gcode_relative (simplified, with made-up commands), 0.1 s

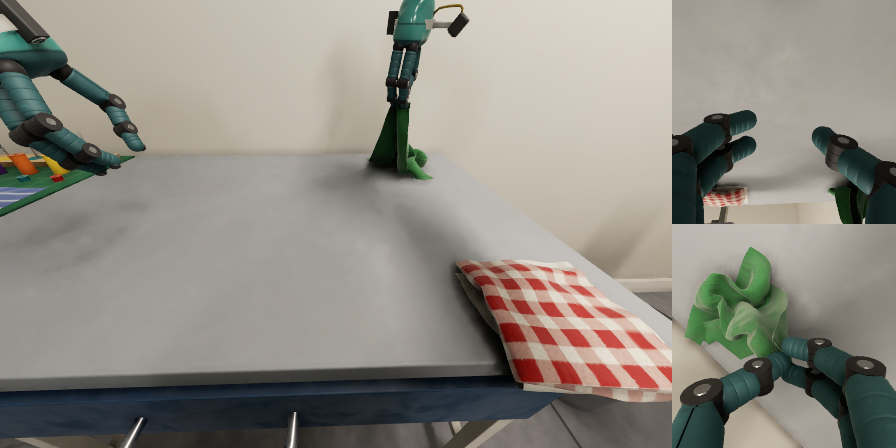R 659 -278 933, 15 -3 -99, -69 71 -13, 0, tips 0 -4 141, 12 6 144, -12 4 144. L 535 177 901, 1 -39 -92, 98 -18 9, 43, tips 0 31 145, 12 -29 146, -12 -30 147. Base. Head -14 34. Camera 188 -22 983, 80 -20 -56, -25 -97 0

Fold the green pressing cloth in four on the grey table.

T1 G91 G1 X5.3 Y12.1 Z0.1 A0.0 B0.2 C1.3 S0.0
T2 G91 G1 X-2.7 Y8.9 Z0.3 A0.0 B0.1 C0.6 S43.3
M100 (base) -0.4 0.0 -1.1
